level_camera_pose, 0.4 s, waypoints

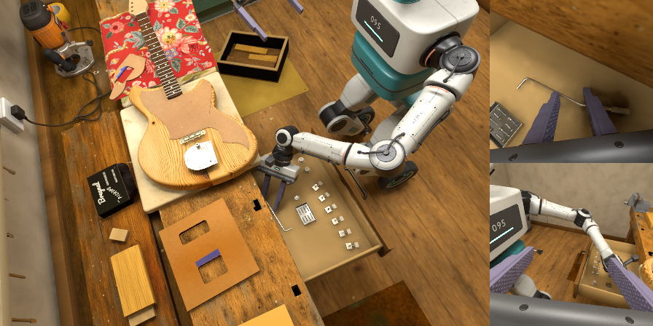R 15 706 819, 59 37 -72, -79 9 -60, 128. L -62 1104 396, -29 75 -59, -90 0 44, 40. Camera 1124, -12 88 45, 99 13 0
R504676455559537428421509440128 L484776349471575441410500544040

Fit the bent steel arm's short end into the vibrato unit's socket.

L490777353482573434404500526030
